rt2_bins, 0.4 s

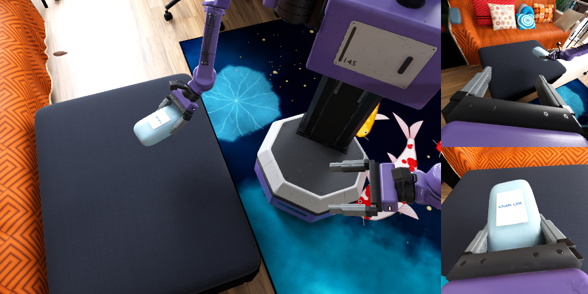R 331 -553 576, 72 -37 -58, -46 -89 0, 88. L 470 17 888, 25 -86 -44, -96 -26 -4, 94. Camera 846 -102 1592, -44 -20 -88, -44 90 2

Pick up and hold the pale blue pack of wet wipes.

0 134 202 143 128 127 185 43 122 135 117 134 129 103 0
